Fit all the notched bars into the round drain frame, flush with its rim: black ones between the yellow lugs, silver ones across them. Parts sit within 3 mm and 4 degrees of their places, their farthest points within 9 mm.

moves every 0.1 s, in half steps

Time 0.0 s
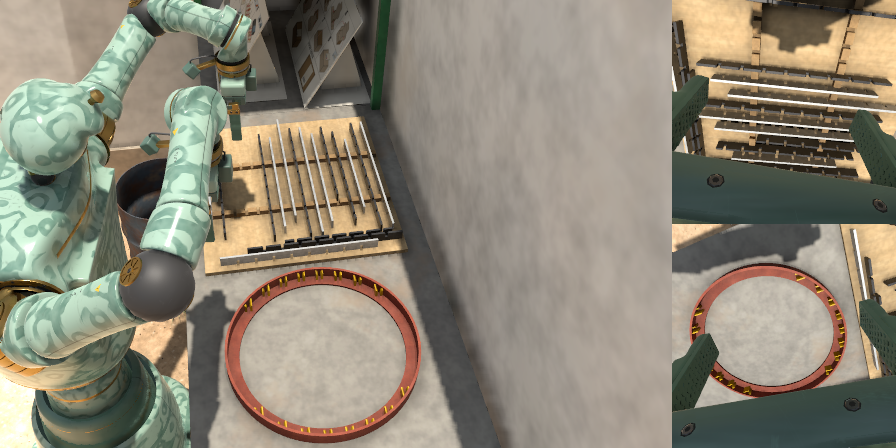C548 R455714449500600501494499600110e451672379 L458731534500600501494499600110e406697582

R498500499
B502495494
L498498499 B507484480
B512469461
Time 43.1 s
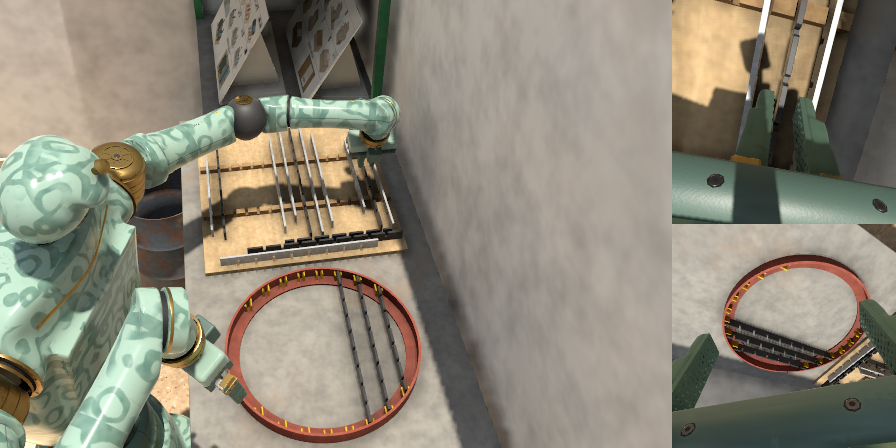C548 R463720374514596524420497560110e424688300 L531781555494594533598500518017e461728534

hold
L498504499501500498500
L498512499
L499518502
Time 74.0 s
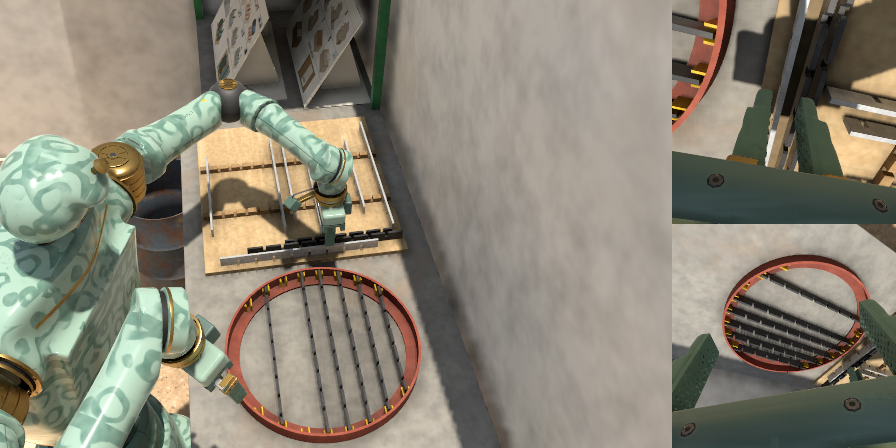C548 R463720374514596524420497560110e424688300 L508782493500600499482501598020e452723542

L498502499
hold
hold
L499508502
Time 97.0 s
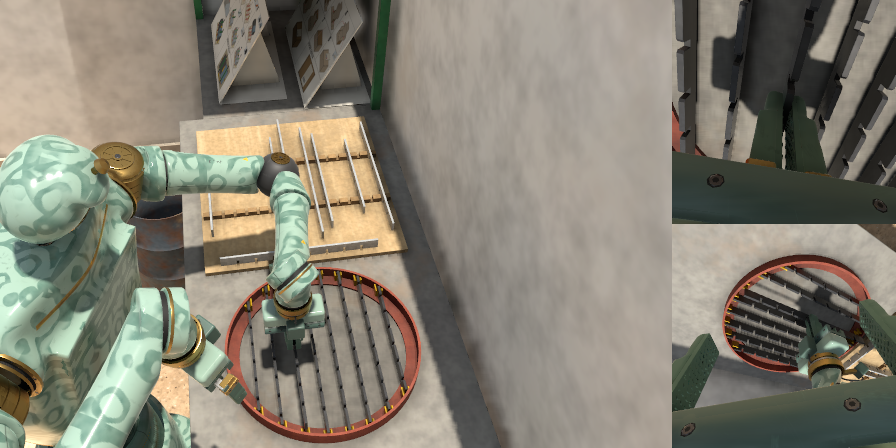C548 R463720374514596524420497560110e424688300 L490785426499600499599501517005e480737500

L498512499
L498514499500500500500
L498514499
L499514502
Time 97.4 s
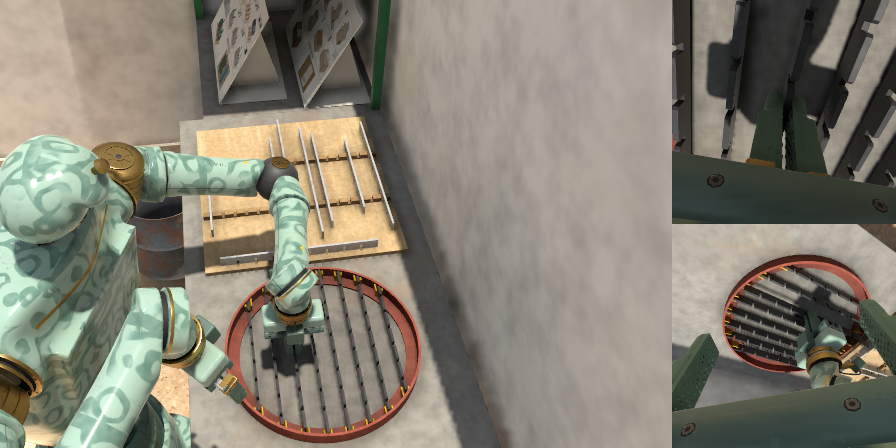C548 R463720374514596524420497560110e424688300 L490788426499600500599501516005e479739499

L499516502
L497516501
L498514499
L498508499
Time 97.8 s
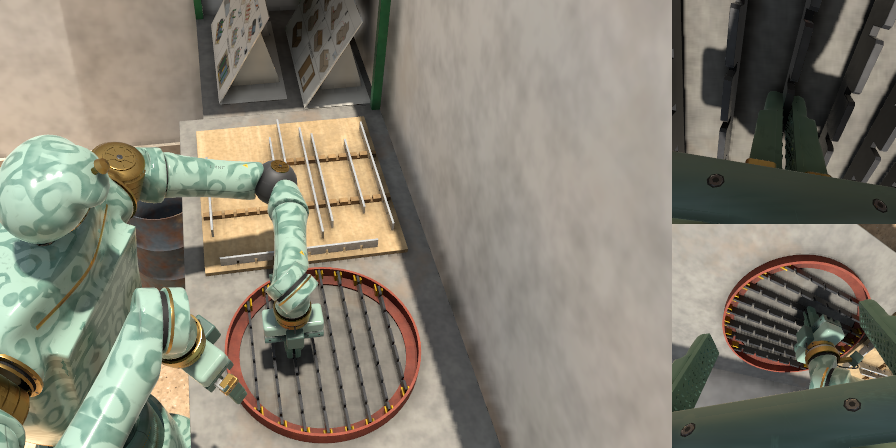C548 R463720374514596524420497560110e424688300 L490792426499600499599501516005e478742499

hold
hold
L499502502500500500515
hold
hold
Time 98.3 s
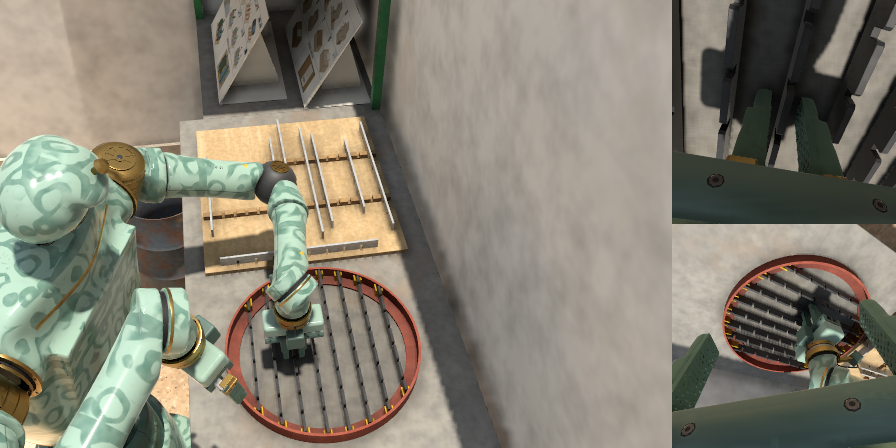C548 R463720374514596524420497560110e424688300 L490792426499600499599501516020e478742499

hold
L498496499
L498486499
L500472500
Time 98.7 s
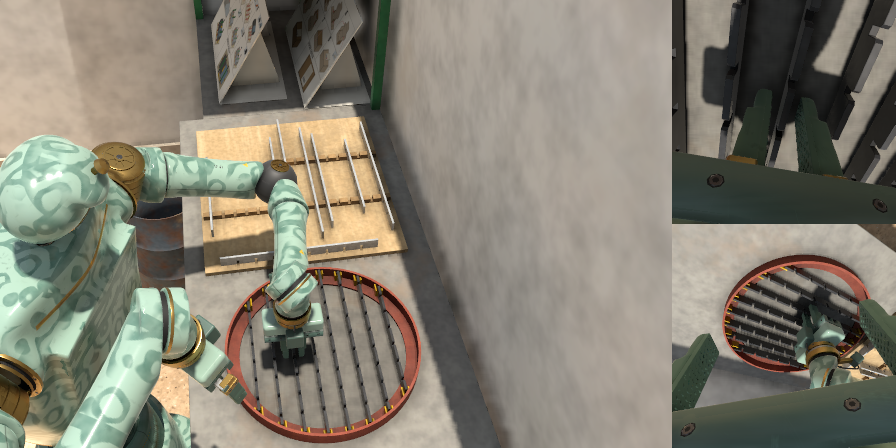C548 R463720374514596524420497560110e424688300 L490791426500600499599501516020e478742499

L501452503
L502436510e508460506
L509436528
L519446550
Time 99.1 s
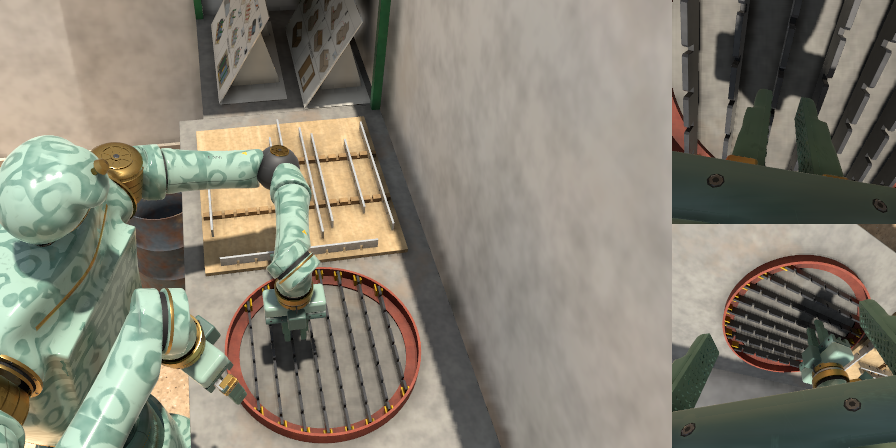C548 R463720374514596524420497560110e424688300 L491779430500600499599500516020e480734502

L530466575
L537486593
L542496602
L541498604e460506570
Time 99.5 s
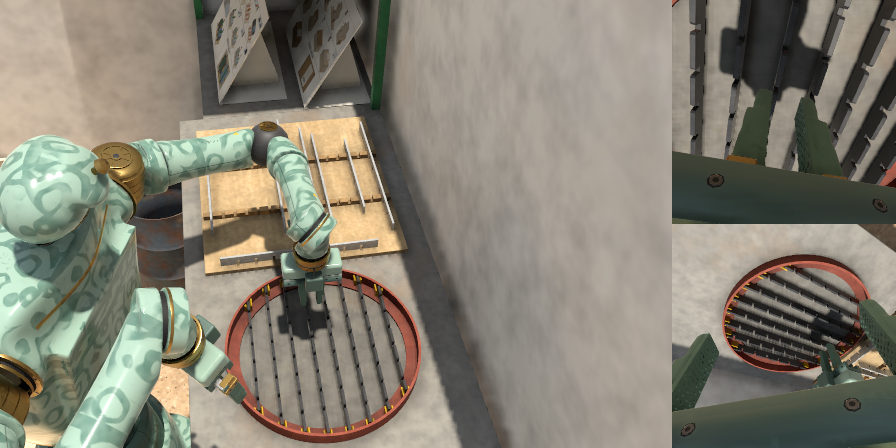C548 R463720374514596524420497560110e424688300 L499776450499600499599501516020e474731516

L536498606e457508566
L529500607
L521500606
L513498609
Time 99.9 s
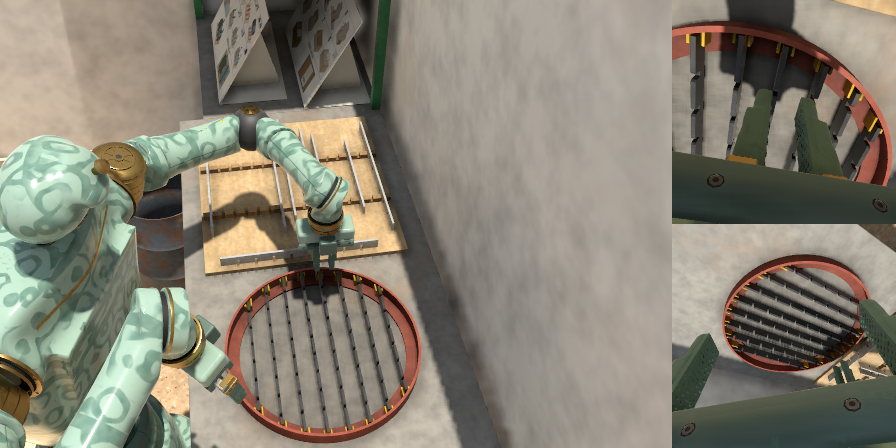C548 R463720374514596524420497560110e424688300 L505776472500600499599501516020e464732530

L501498610
L491498610
L478498608
L465498603
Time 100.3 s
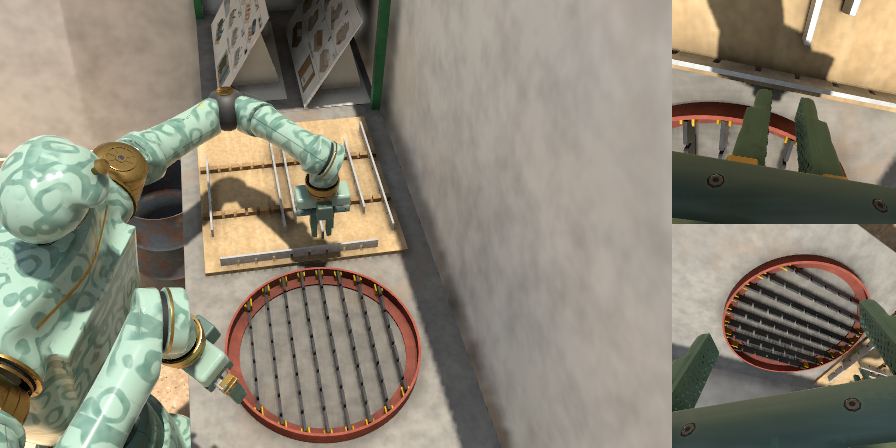C548 R463720374514596524420497560110e424688300 L503776495500600499599500516020e450729543

L449498595
L436500590502498501500
L426498583
L416498574
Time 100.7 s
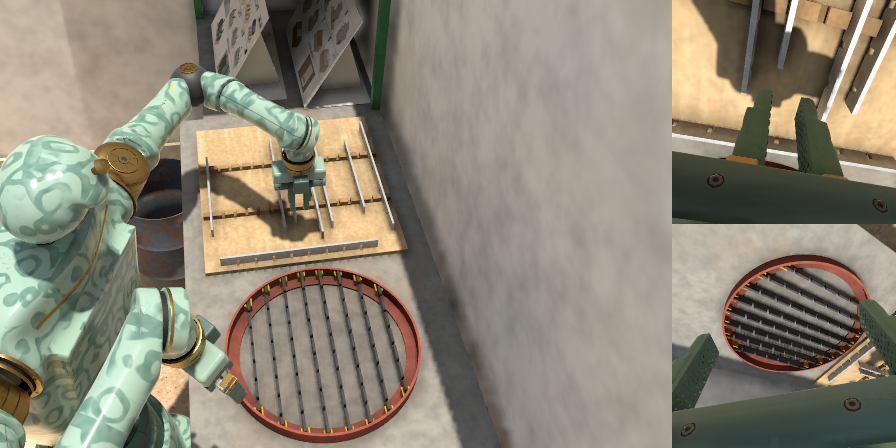C548 R463720374514596524420497560110e424688300 L489775513500600499599500517020e430721553

L410498565
L403500555
L398500547
L397500540
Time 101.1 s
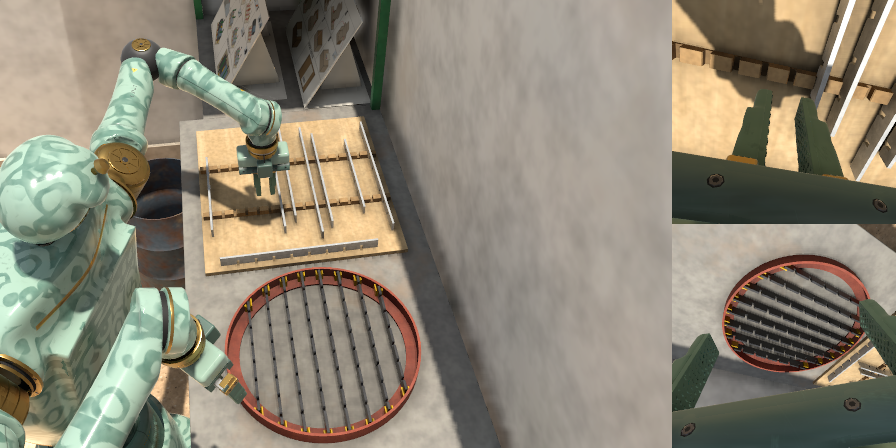C548 R463720374514596524420497560110e424688300 L471776524501600500599499517020e406708556

L393500533
L395500530e382466474
L394500527e382478465
L404502525e391486460
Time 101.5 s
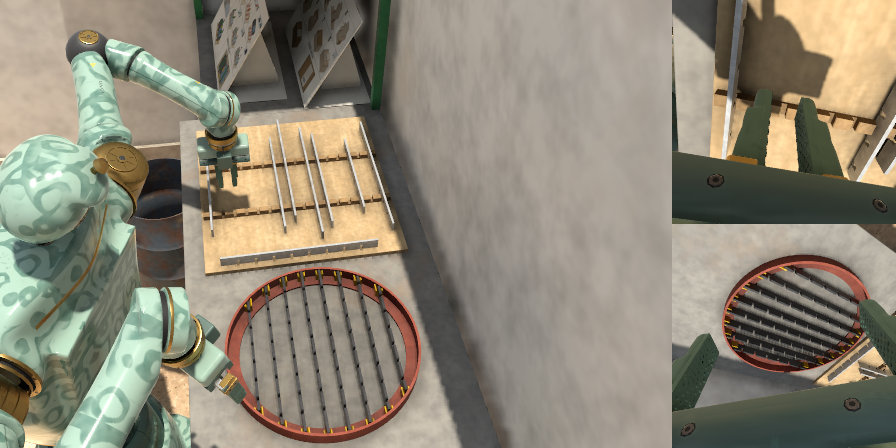C548 R463720374514596524420497560110e424688300 L447776531501600500599499517020e381700550

L423508520e416494463
L448518514497500501500
L473524507
L489524504
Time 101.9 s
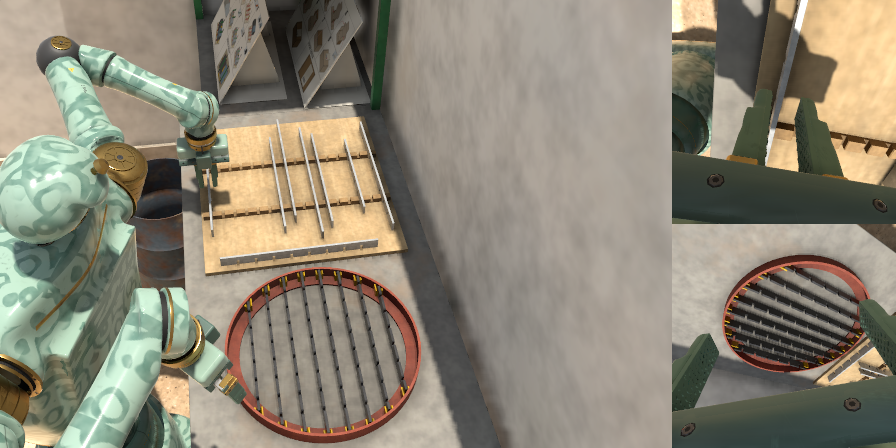C548 R463720374514596524420497560110e424688300 L437779534501600499599499517020e368701544

L499516502
hold
hold
hold
L498504499
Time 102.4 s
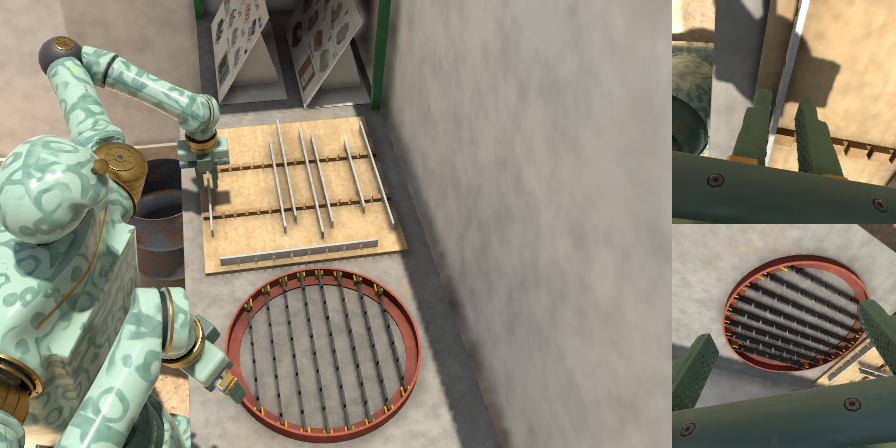C548 R463720374514596524420497560110e424688300 L437781534500600499599500517020e368701544

L498512499500498500500
L498518499
L500522500
L500524500
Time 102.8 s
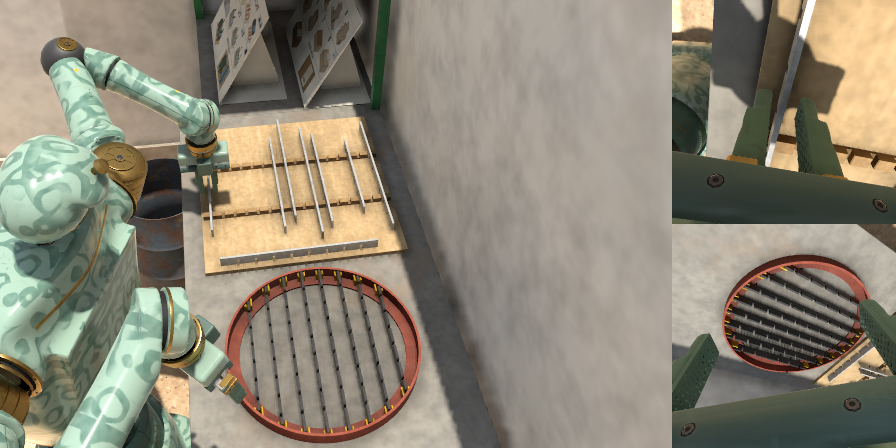C548 R463720374514596524420497560110e424688300 L437785534500600499598500518020e369703545

L500524500
L498520499
L498514499e503512503
L500508500
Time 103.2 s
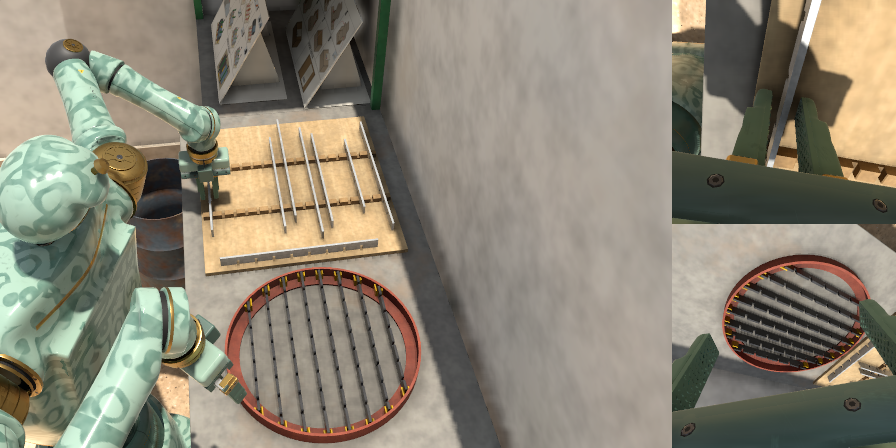C548 R463720374514596524420497560110e424688300 L437789534500600499598500518020e370704546

L499502502
hold
L498498499500500500480
hold
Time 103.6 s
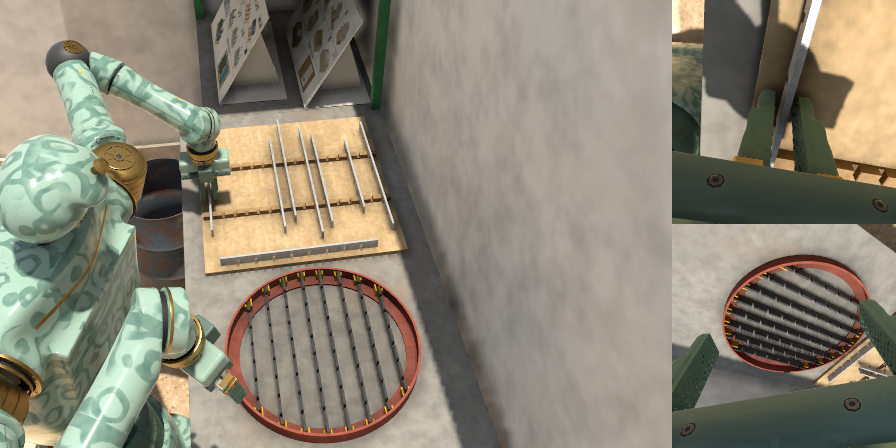C548 R463720374514596524420497560110e424688300 L437789534500600499598500518004e370705546

hold
hold
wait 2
L500486500
L500472500
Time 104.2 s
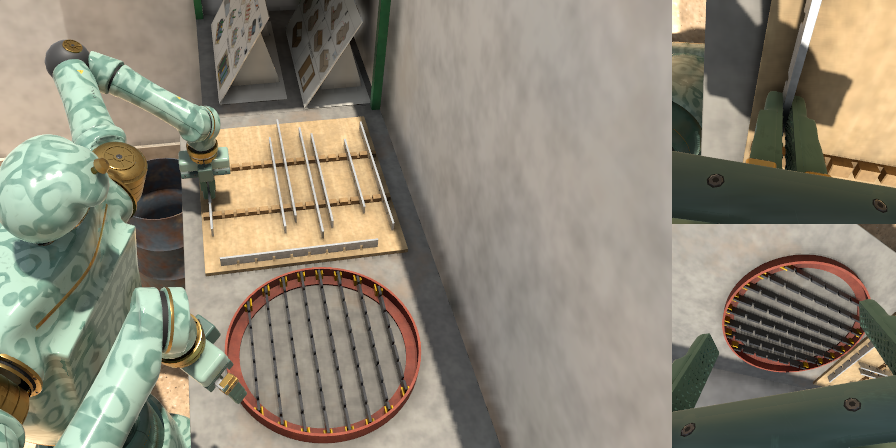C548 R463720374514596524420497560110e424688300 L437789534500600499598500518004e370704546

L500456500e489482491
L501444498e488480488
L511440496500502500500e501476492
L526448492500506500500e520482504
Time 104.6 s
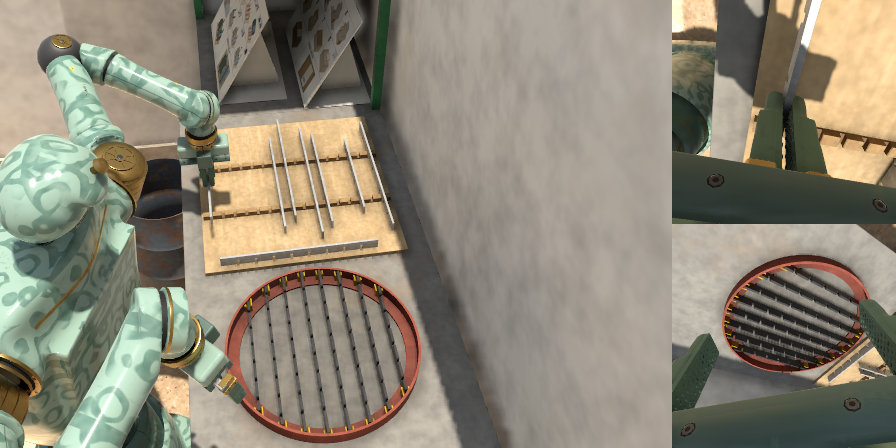C548 R463720374514596524420497560110e424688300 L438777533500600499599500517005e368700544

L556464483502512501500e557494525
L580480477500518500500e590508540
L599492470500522500500e614520544
L605496466500524500500e621530538
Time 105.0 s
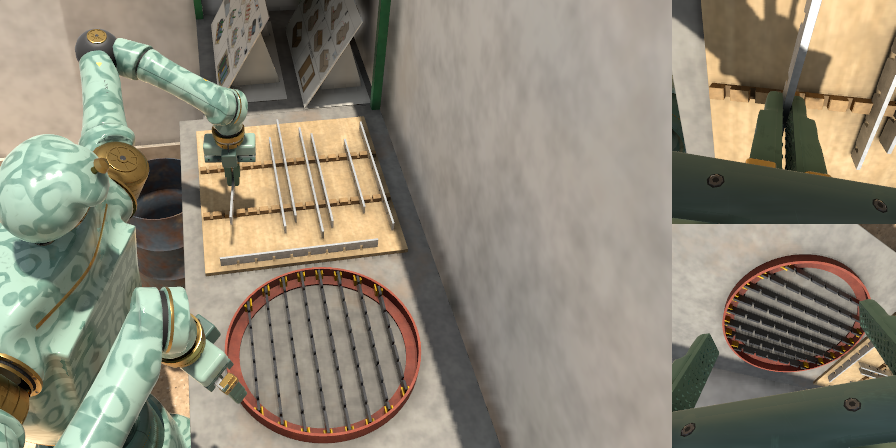C548 R463720374514596524420497560110e424688300 L453773529500600499600500506005e385701551

L607498462501524498500e623538529
L606498459501524498500e622546517
L605498455501526498500e621558508
L601498451501526498500
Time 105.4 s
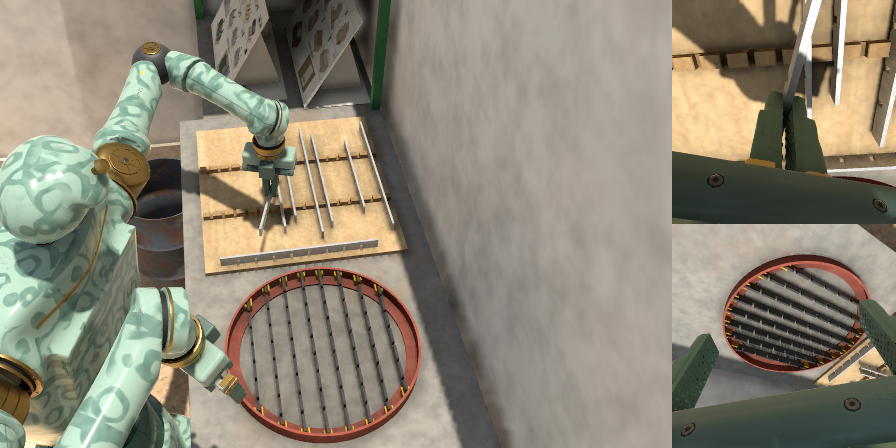C548 R463720374514596524420497560110e424688300 L478773519499600499599500485005e411711556

L600496444501528498500
L595498439501530498500
L593498434501530498500
L586498429501530498500e603548452
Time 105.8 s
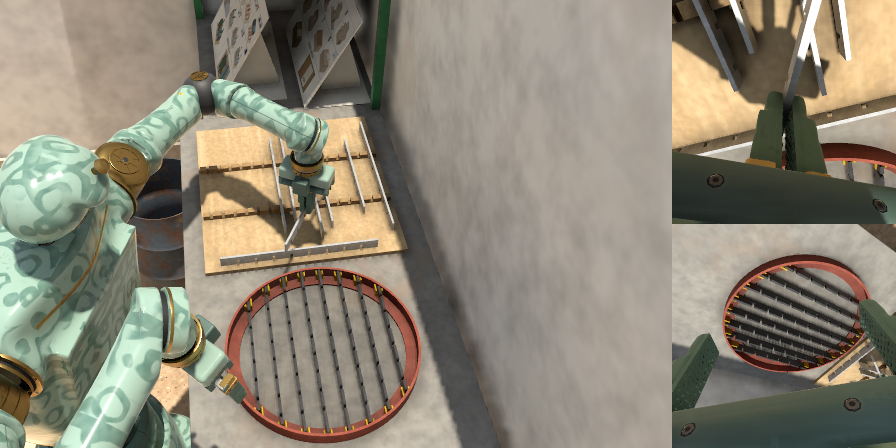C548 R463720374514596524420497560110e424688300 L497773505499600499594501465005e436725551

L579498421499530497500
L575496415499532497500
L567498409501532498500
L559498402501534498500
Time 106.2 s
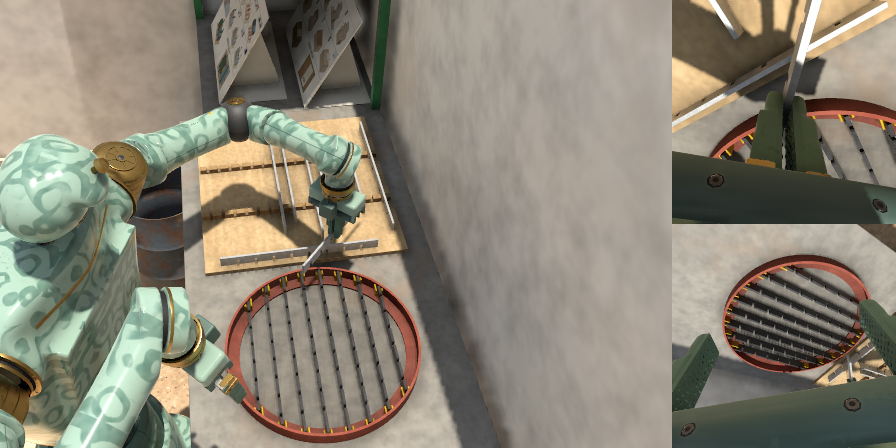C548 R463720374514596524420497560110e424688300 L512773487499600499583500444005e456732537

L549498399501534498500
L540498395501534498500
L531498391501532498500
L520496391501530498500
